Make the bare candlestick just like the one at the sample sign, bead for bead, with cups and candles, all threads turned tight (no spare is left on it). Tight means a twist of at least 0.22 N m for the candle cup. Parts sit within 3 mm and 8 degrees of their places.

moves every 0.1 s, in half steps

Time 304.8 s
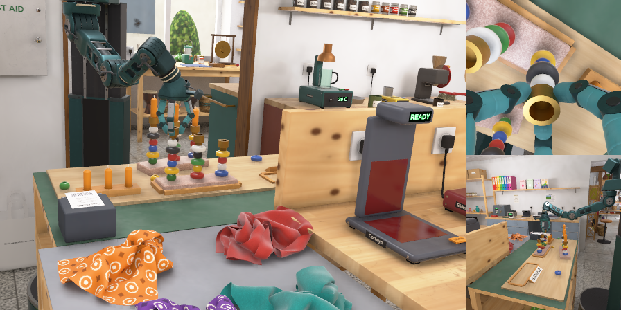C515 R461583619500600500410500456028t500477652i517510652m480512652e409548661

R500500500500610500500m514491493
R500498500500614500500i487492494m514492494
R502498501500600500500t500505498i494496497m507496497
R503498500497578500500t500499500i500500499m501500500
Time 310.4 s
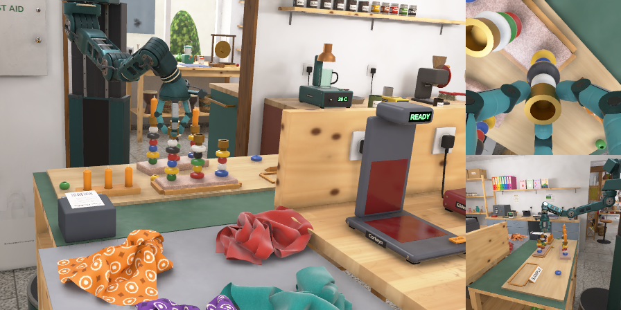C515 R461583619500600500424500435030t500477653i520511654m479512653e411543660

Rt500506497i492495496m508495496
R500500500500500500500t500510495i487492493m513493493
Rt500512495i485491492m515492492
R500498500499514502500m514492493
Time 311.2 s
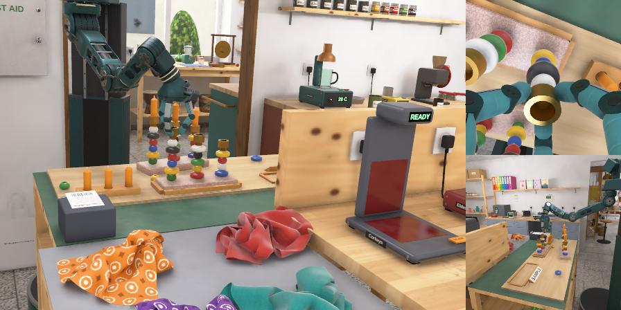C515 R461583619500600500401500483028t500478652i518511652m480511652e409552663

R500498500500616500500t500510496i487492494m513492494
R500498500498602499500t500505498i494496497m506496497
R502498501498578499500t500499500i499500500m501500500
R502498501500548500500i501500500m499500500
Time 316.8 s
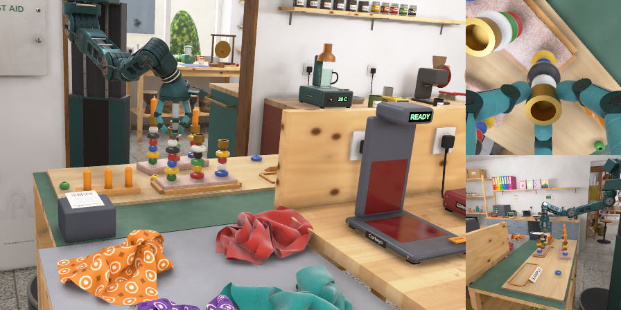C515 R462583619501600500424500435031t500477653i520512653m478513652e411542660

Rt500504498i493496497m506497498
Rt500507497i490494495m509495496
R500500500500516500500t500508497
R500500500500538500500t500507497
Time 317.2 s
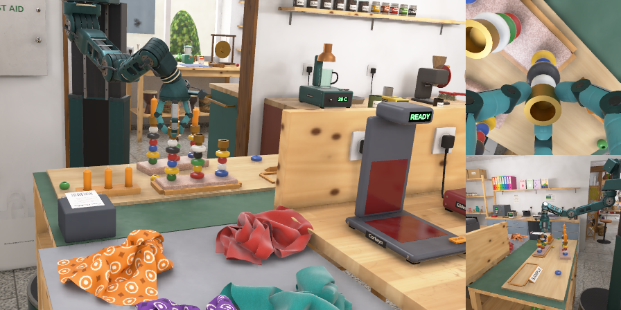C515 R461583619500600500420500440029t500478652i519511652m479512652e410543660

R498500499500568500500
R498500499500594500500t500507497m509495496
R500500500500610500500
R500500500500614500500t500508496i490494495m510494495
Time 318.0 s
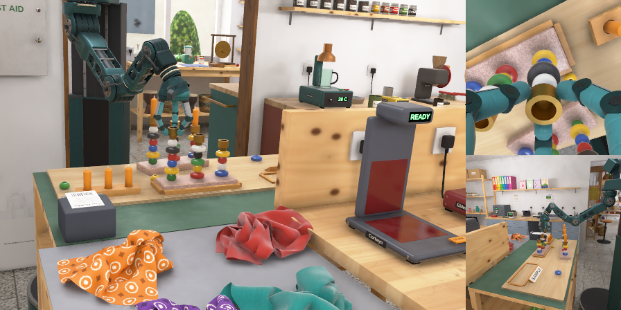C515 R461583619501600500414501551032t500477652i520512653m478513653e410561670

R500502500500490503500t500497500i501501499m498501499
R500500500500464500500i502501499
R498500499500434500500
R497500500500406500500
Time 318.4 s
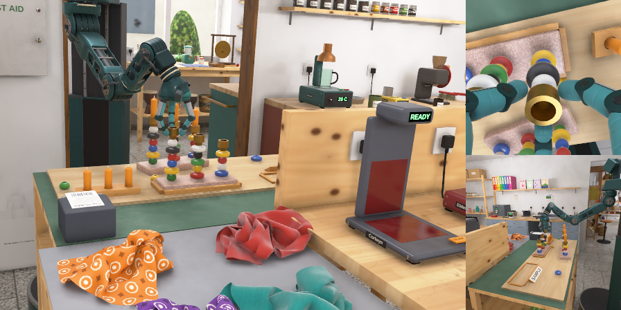C515 R461584619500600499402500519036t500474652i522513652m476514652e409560668

R500500500500388500500i502501500
R500500500500386500500i501500501m499500501
R500498500501400498500t500504501i497498501m503498501
R500498500501422498500t500504500
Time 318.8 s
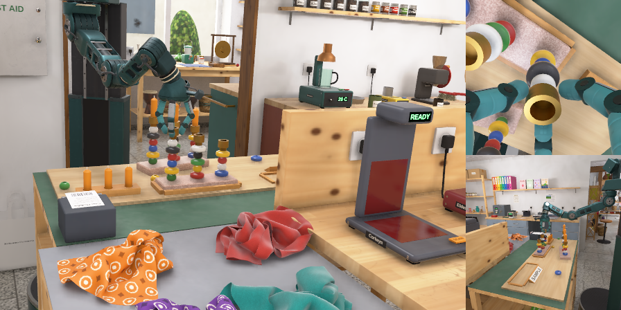C515 R461584619500600499412500453036t500475652i523513653m476514653e410548662

R500498500501452498500t500505500i495497500m505497500
R500500500500480500500t500500499i495497500m505497500
R498500499500510500500t500502499i496498498m504498498
R500500500500536500500t500507497i492495495m509495495
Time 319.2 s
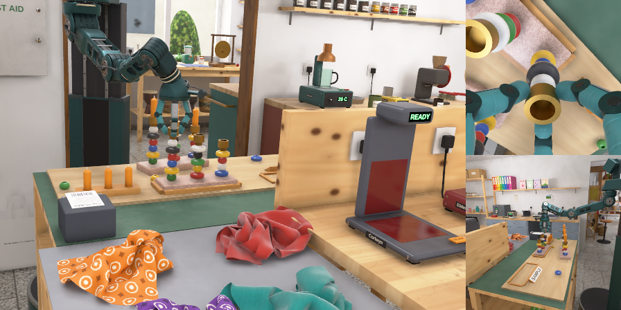C515 R461583619500600500422500437030t500476652i519511653m479512654e410544660

R500500500500566500500t500512496i487492493m513492493
R500500500500594500500t500512495i487492493m514492493
R500500500500610500500
R500500500500616500500t500511496i488493494m513492494
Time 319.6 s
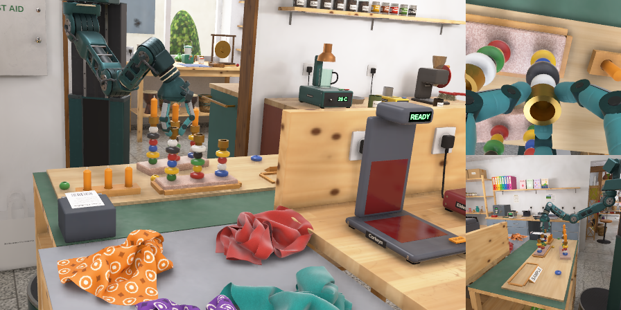C515 R461584619500600500400500504028t500478652i518511652m480512652e409556665

R500498500500602500500t500505498i494496497m506496497
R502498501500578500500t500499500i500500501m500500501
R503498500500548500500t500499500i501500500m499501500
Rt500498500i501501500m499501500
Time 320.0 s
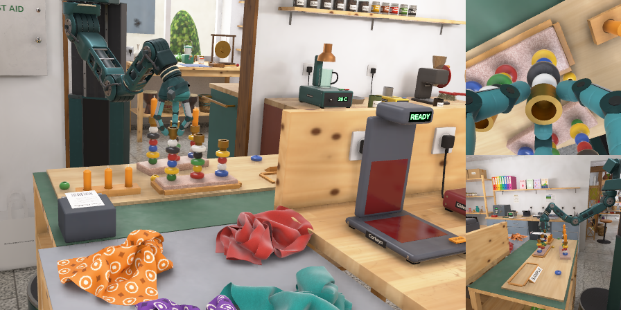C515 R461583619500600500413500549031t500477652i520512653m478512653e410561670

R500502500499490502500t500497500i501501499m499501499
R499502502499462502500t500497500i502501499m498501499
R499500502500432500500
R498500499500406500500
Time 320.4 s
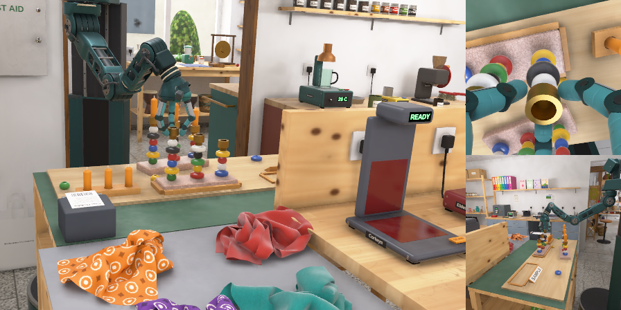C515 R461584619500600500402500519036t500473652i522513652m476514652e409560668

R498500499500390500500i501501500
R498500499501386498500
R500498500501400498500t500505500i497498500m504498500
R501498498501422498500
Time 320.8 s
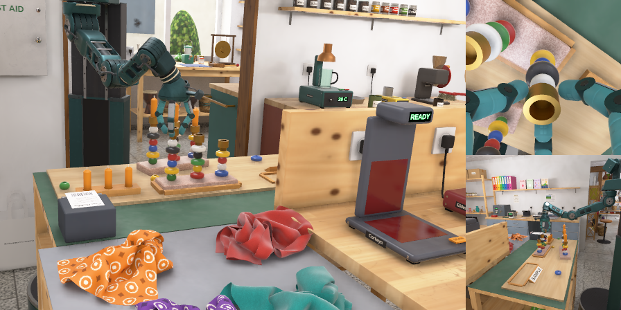C515 R461584619500600499412500452036t500474652i522513652m477514652e409548661

R502500501501452498500
R500500500500480500500t500499500i497498500m501499500
R498500499500510500500t500501500i499500500
R500500500500538500500t500506498i494497498m506496498
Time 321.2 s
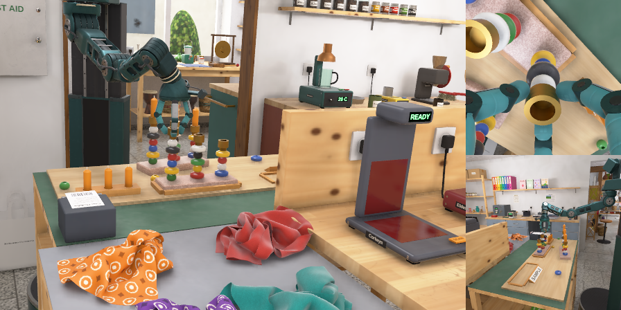C515 R461583619500600500420500440031t500476653i520511652m478512653e410543660

R500500500500568500500t500511496i489494495m512493495
R500500500500594500500t500512495i487493493m514492493
R500500500500610500500
R500500500500614500500t500510496i489493494m512493494
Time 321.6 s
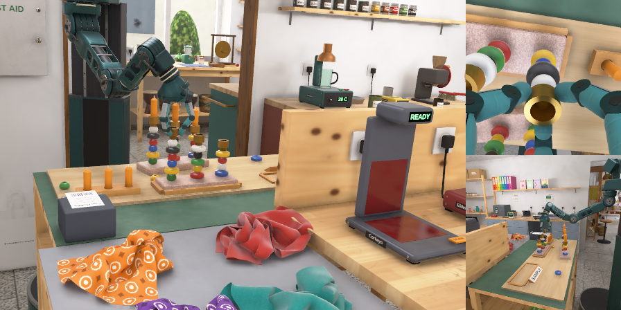C515 R461584619500600500400500504028t500478652i518511651m480512652e409556665

R500498500500600500500t500505498i495497498m506497498
R500498500500578500500t500499500i500500501m500500501
R500498500498548499500i501500500m499501500
R502500501497522500500t500498500i501501500m499501500
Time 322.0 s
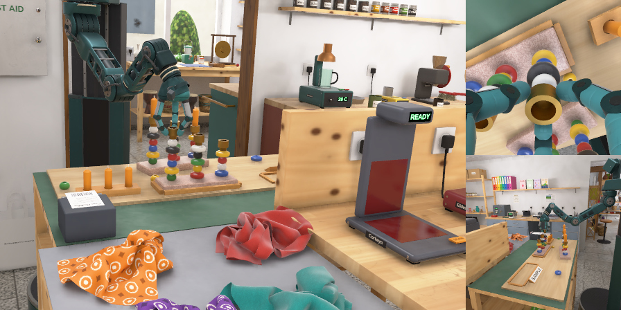C515 R461583619501600500414501551031t500477652i520512652m478513653e410561670

R500502500499490502500t500498500i502501499m499501499
R500500500502462501500t500497500m498501500
R500500500502432501500i502501500m498501500
R500500500500406500500t500498500m499500500
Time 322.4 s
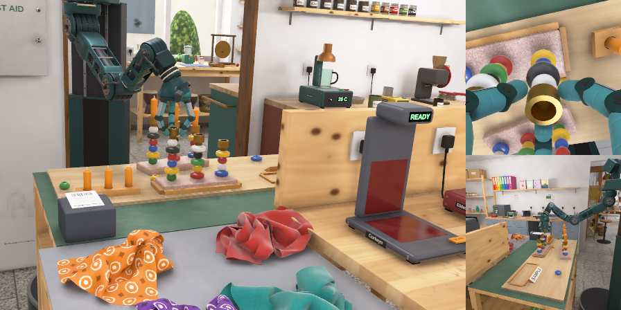C515 R461584619499600500402500519036t500473652i522513652m476514653e409560668

R498500499500390500500
R498500499501386498500t500501500
R500500500501400498500t500505500i497498500m504497500
R500498500501422498500
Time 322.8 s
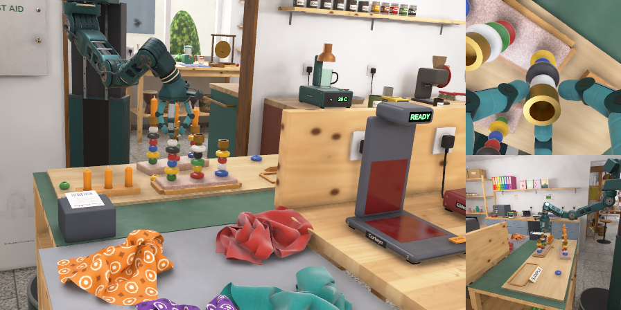C515 R461584619500600500416500447033t500476653i521512652m478513653e410548661

R502498501501452498500t500505500i496498500m504497500
R500498500500480500500t500499500i496498501m501500500
Rt500502499i499499499m503498498
R500500500500500500500t500506497i494496496m508495496
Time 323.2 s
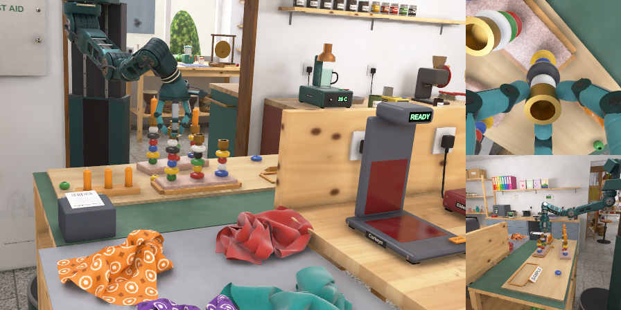C515 R461583619500600500424500434031t500476653i520511653m479512653e411542660

Rt500510496i491495495m511493495
R500500500500514500500
R500500500500538500500
R498500499500568500500
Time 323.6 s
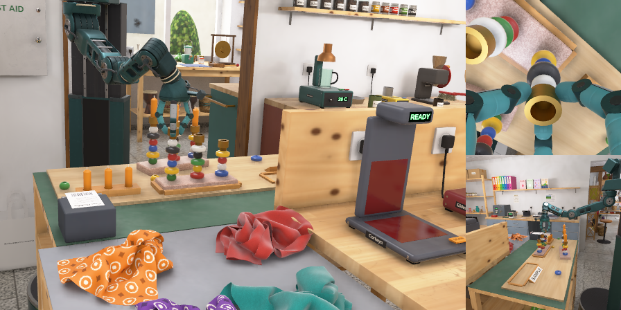C515 R461584619500600500414500449029t500478652i519511652m480512652e410546661

R498500499500594500500
R500500500500608500500
R500500500500614500500i491495496m511494495
R500498500500602500500t500504499i495497498m505497498
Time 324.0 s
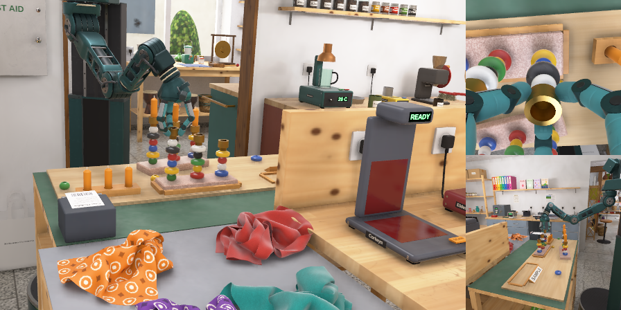C515 R461584619500600500403500524029t500478652i519511652m480512652e409558667

R500498500497578500500t500499500i501500500m500500501
R500500500497548500500m499501500
R502500501500520500500t500498500i502501500
R500500500502490501500t500498500i502501500m499501499
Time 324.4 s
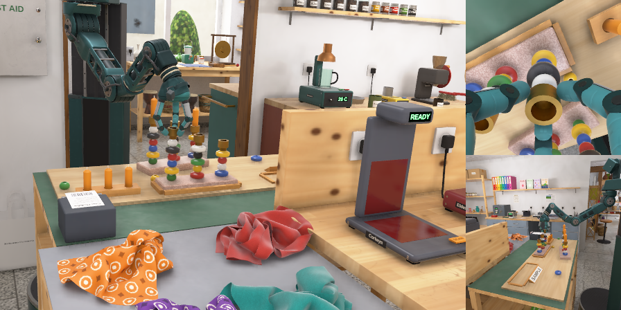C515 R461584619500600500414500551033t500476652i521512652m478513653e410562671

R500500500500462500500t500498500m498501500
R498502499500432500500m498501500
R498500499500406500500t500499500
R500498500500390500500t500499500i501501500
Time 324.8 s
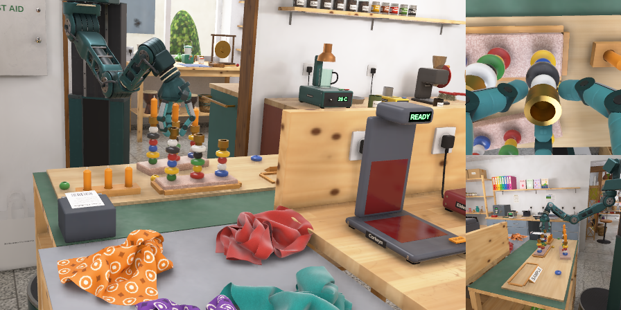C515 R461584619500600500400500499036t500474652i522513652m476514652e409558667

R500500500500386500500t500501500i500500501m501500500
R500500500501400498500t500505500i496498500m504497500
R500498500501422498500
R500498500501452498500t500502500i495497500m504497500
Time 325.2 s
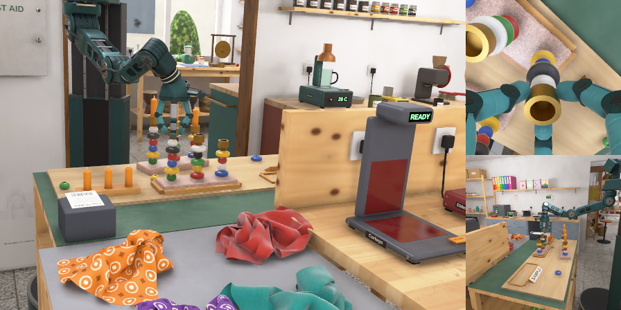C515 R461584619500600500422500438031t500477653i520512653m479512653e410545660

R500498500500480500500i499500500m501499500
R500500500500510500500t500505498i495497497m507496497
R500500500500536500500t500510496i489494494m512493494
R498500499500568500500t500512495i486492493m515491492
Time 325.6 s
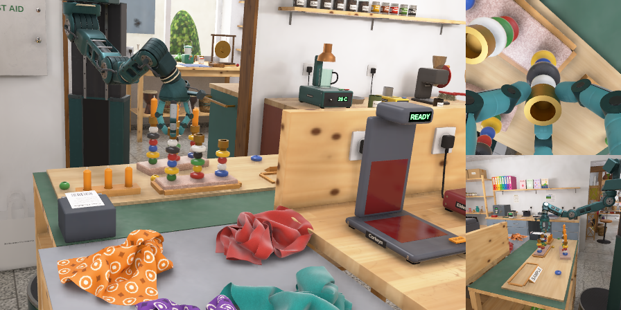C515 R461584619500600500414500449028t500478652i519511652m480512652e410546661

R498500499500594500500m514492493
R500498500500610500500i488493494
R500498500500614500500m513492494
R500498500500602500500t500505498i494497497m506496497
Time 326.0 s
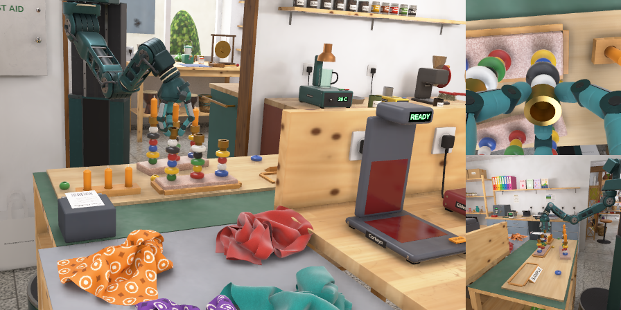C515 R461584619500600500403500524028t500478652i518511652m480512652e409558667

R502498501498578499500t500499500i500500501m501500500
R502498501497548500500i501500500m499500500
R502500501499520502500t500498500i501501500m499501500
R500500500502490501500t500498500i501501499m498501500
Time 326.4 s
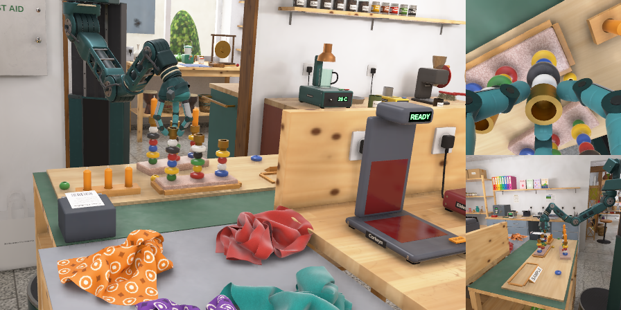C515 R461584619500600500414500550032t500476652i521512652m478513653e410562671

R500500500500464500500t500497500i502501499
R498502499500434500500
R497502500500406500500
R500500500500390500500t500499500
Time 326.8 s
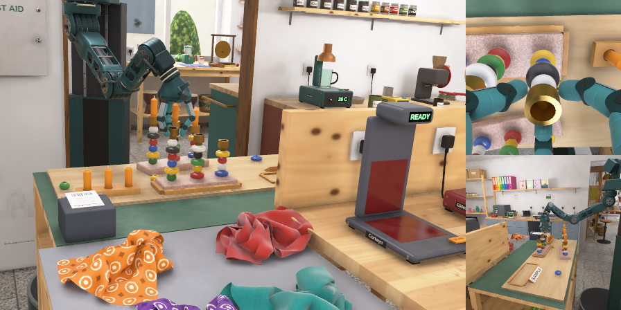C515 R461584619500600500400500509036t500473652i522513652m477513653e409558667

R500500500500384500500t500501500i501501501m501499500
R500498500501398498500t500505500i498499501m505497500
R500498500501422498500i497498501
R500498500501452498500t500505500i496498500m505497499
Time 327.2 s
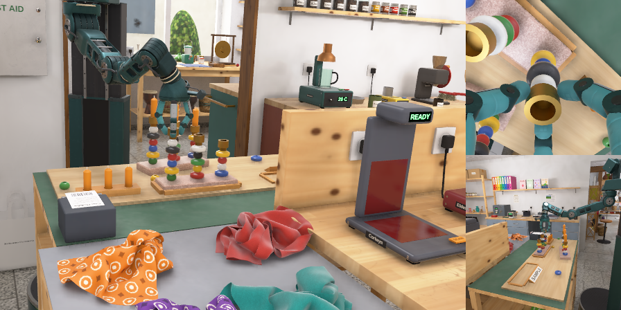C515 R461584619500600500422500438031t500477653i521512653m479512653e410545660

R500500500500480500500t500499500i495497500m501500499
R498500499500510500500t500502499i497498499m505497498
R501500498500538500500t500507497i492496496m510494496
R500500500500568500500t500510497i490494495m512493495
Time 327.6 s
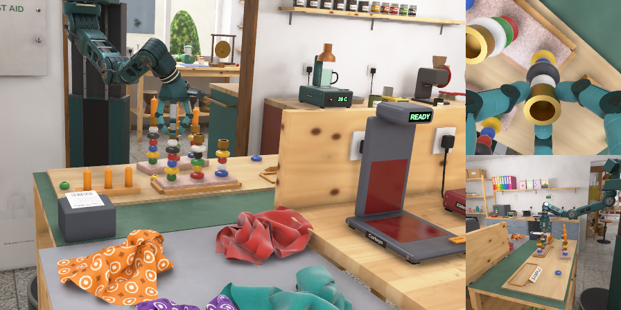C515 R461584619500600500414500449029t500477652i519511652m480512653e410546661

R500500500500594500500t500509497i491495496
R500500500500610500500i492495496
R500500500500614500500t500509496i491495495m512493494
R500500500500600500500t500504498i496497498m506496498
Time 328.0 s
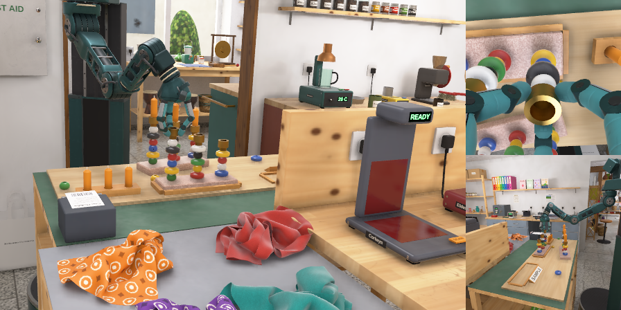C515 R461584619500600500403500524028t500478652i519511652m480511653e409558667

R500500500500578500500t500499500i500500501m500500501
R501498498500550500500i501500500m499501500
Rt500498500i501501500m499501499
R500500500499490502500t500498500i502501499m499501499
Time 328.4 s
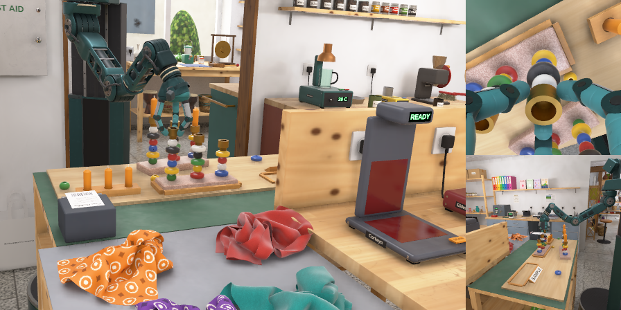C515 R461584619500600500414500551033t500476653i521512653m478513653e410561670

R499502502499462502500t500496500i503502499m498501499
R499502502500432500500m498501500
R500500500500406500500i502501500m498501500
R498500499500390500500
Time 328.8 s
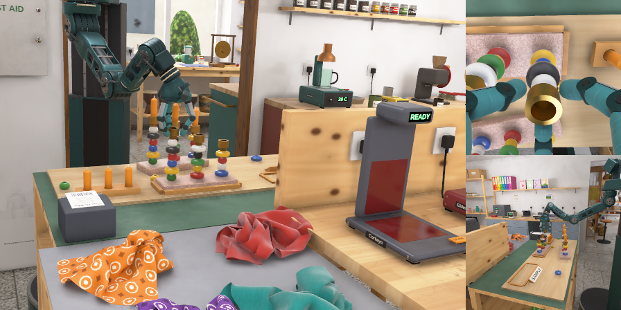C515 R461584619499600499400499499038t500472653i523513652m476514653e409558667

R500500497500386500500t500501500m501499500
R501500498501400498500t500505500i497498501m505497500
R502498501501422498500t500505500
R499498502501452498500t500505500i496498500m505497500
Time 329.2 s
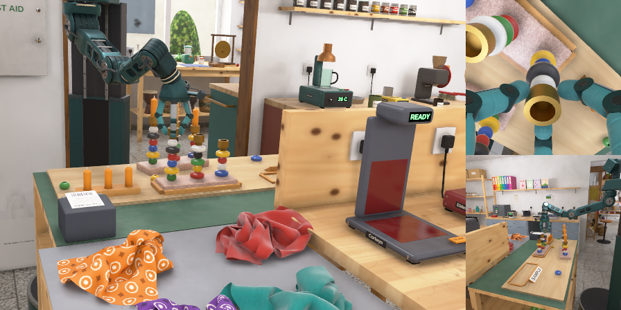C515 R461584619500600500419500442033t500476653i522512653m479512653e410545660

R500498500501478498500t500501500i495497500m501500500
Rt500502499i498499499m503498498
Rt500506497i493496497m508495496
R500500500t500510496i490494495m513493494
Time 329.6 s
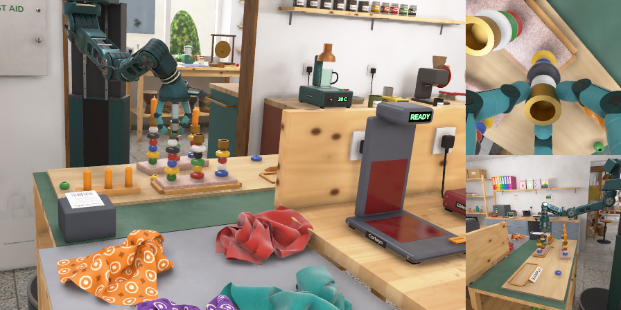C515 R461584619501600500425501434030t500477653i520511653m479512653e411542659

R500500500499516502500m512493495
R500498500499538502500
R500498500500568500500t500508497
R498500499500594500500
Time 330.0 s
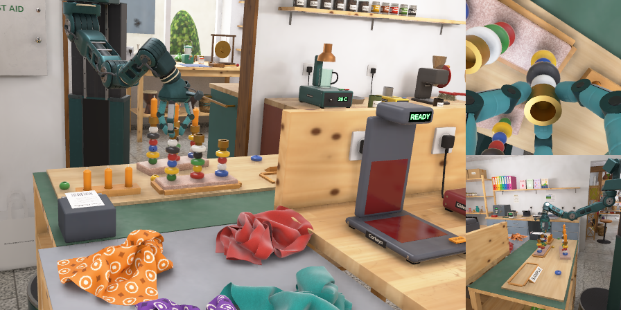C515 R461584619500600500407500464029t500478652i519511652m480512653e409549662

R500500500500610500500
R500500500500614500500t500509497m512493495
R500498500498600499500t500504499i495497498m506496498
R500498500498578499500t500499500i500500501m499500500
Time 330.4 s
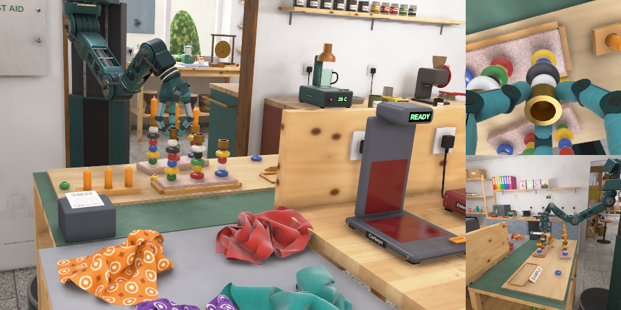C515 R461584619500600500407500538029t500477653i519511653m480512653e409560669

R500500500500548500500i501500500
R500500500499520502500t500498500i501501500m499501500
R500500500499490502500t500498500i502501499m499501500
R502500501500464500500t500497500i503502500m498501500
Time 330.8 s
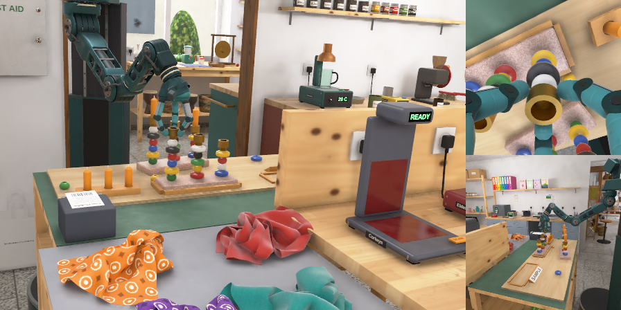C515 R461584619500600499411500545034t500475653i521512653m478513653e410562671

R500500500502432501500i502501500
R498502499502406501500i502501500
R498500499500390500500
R498500499501386498500t500501500i499499500m502499499
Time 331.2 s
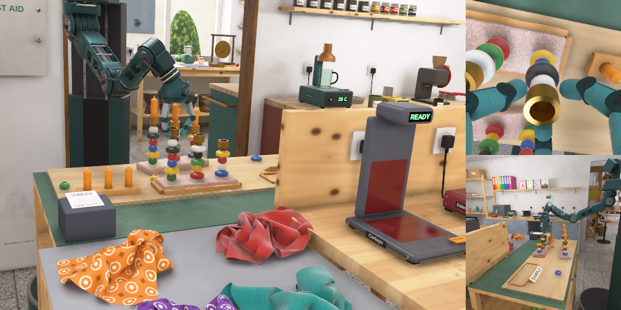C515 R461584619499600499402499478038t500473653i523514653m476514653e409555665

R500498500501398498500t500506500i495497500m506496499
R500498500501422498500
R502498501501452498500t500503500i495497500m505497500
Rt500502499i498499499m502499499
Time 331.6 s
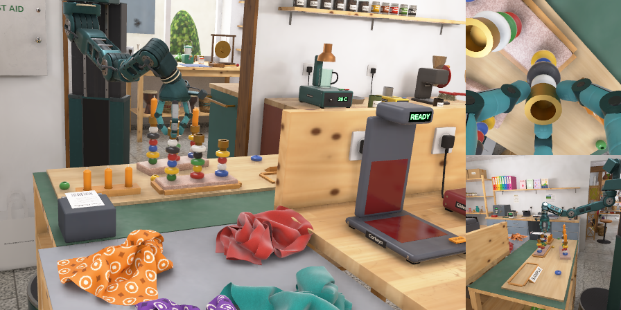C515 R461584619500600500424500435030t500477653i520512653m479512654e411543660

R500500500500510500500t500506497i493496496m508495496
R500500500500536500500t500511495i488493493m513493493
R500500500500566500500t500512495i486492493m515491492
R498500499499594502500
